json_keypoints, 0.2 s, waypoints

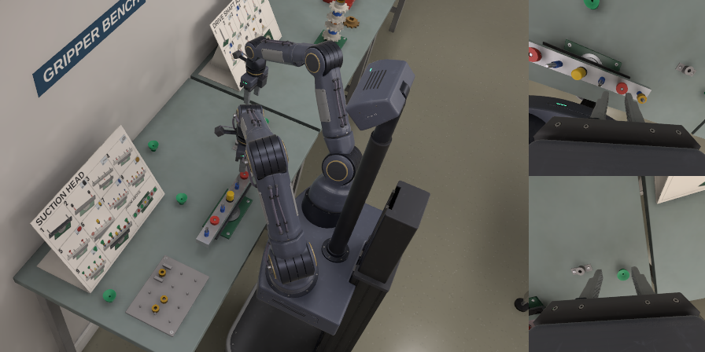R 482 -421 132, 0 -1 -100, -16 -99 1, 52. L 352 -87 167, 0 0 -100, 30 -95 0, 29. Base. Camera -67 1016 1571, 19 -60 -77, -90 -43 12
{"right": {"points": [482.1, -420.6, 252.1, 487.4, -385.6, 131.9, 475.9, -456.9, 132.3]}, "left": {"points": [351.5, -86.8, 287.3, 359.0, -110.8, 167.4, 344.1, -63.9, 167.2]}, "base": [0.0, 0.0, 0.000]}

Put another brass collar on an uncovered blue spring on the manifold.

{"right": {"points": [482.1, -420.6, 252.1, 487.5, -385.7, 131.9, 475.9, -457.1, 132.4]}, "left": {"points": [353.7, -34.7, 291.7, 361.9, -58.4, 171.8, 345.4, -12.0, 171.6]}, "base": [0.1, 0.0, 0.000]}
